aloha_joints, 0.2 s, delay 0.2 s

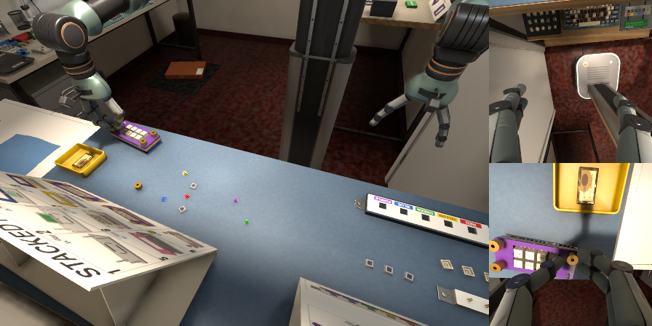R joints -3 39 86 39 -84 83, 399 -474 54, 0 0 -100, 9 -100 0, 20, tips 0 -19 145, 12 18 146, -12 18 147. L joints -46 12 132 9 -85 90, 173 263 62, -1 -1 -100, -13 -99 1, 126, tips 0 75 145, 12 -74 147, -12 -74 147. Torso joints 902. Base. Camera 749 74 471, -61 -27 -75, -37 93 -3
[-0.806, 0.206, 2.302, 0.151, -1.492, 1.576, 1.00, 0.000, 0.075, 0.145, 0.012, -0.074, 0.147, -0.012, -0.074, 0.147, -0.048, 0.687, 1.507, 0.688, -1.473, 1.444, 0.16, 0.000, -0.019, 0.145, 0.012, 0.018, 0.146, -0.012, 0.018, 0.147, 0.902, 0.000, 0.000, 0.000]

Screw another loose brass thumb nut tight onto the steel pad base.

[-0.806, 0.206, 2.302, 0.150, -1.492, 1.576, 1.00, 0.000, 0.075, 0.145, 0.012, -0.074, 0.147, -0.012, -0.074, 0.147, -0.059, 0.698, 1.513, 0.699, -1.466, 0.518, 0.16, 0.000, -0.018, 0.145, 0.012, 0.018, 0.146, -0.012, 0.018, 0.147, 0.902, 0.000, 0.000, 0.000]
